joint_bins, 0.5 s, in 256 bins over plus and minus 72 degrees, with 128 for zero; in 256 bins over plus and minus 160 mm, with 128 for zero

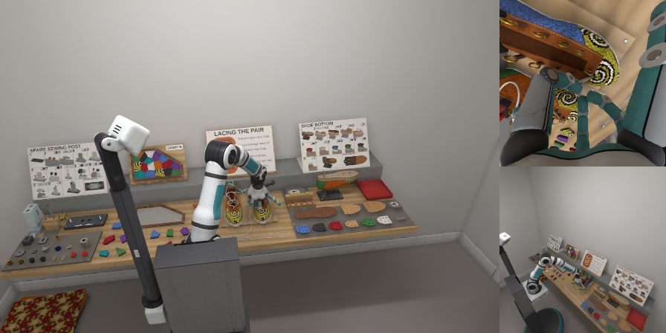R joints 32 26 110 14 35 167, 540 -256 104, 22 3 -97, -85 49 -18, 12, tips 0 -15 133, 113 -37 129, 9 11 133, -8 11 133, -111 -36 131. Torso joints 693. Base. Camera -838 -131 1203, 85 -6 -53, -10 -99 -5

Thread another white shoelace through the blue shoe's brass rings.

128 128 128 127 128 130 21 128 128 128 128 128 128 128 128 128 128 128 128 128 128 128 128 128 128 128
